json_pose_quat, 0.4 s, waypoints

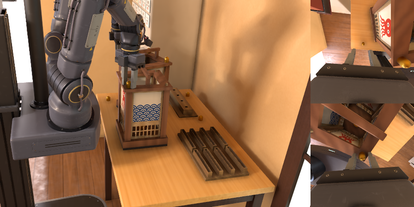R 284 -78 288, -1 -1 -100, 50 -87 0, 36. L 349 380 250, 0 0 -100, -6 -100 0, 40. Base. Camera -10 -1144 756, 32 84 -44, 94 -32 6
{"right": {"position": [0.284, -0.078, 0.288], "rotation": [0.003, 0.966, 0.257, -0.005], "gripper": 0.036}, "left": {"position": [0.349, 0.380, 0.250], "rotation": [0.002, -1.000, 0.031, -0.001], "gripper": 0.040}, "base": [0.000, 0.000, 0.000]}

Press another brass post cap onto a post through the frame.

{"right": {"position": [0.292, -0.099, 0.329], "rotation": [0.001, 0.967, 0.253, 0.000]}, "left": {"position": [0.320, 0.377, 0.144], "rotation": [0.001, -0.998, 0.057, -0.003]}}
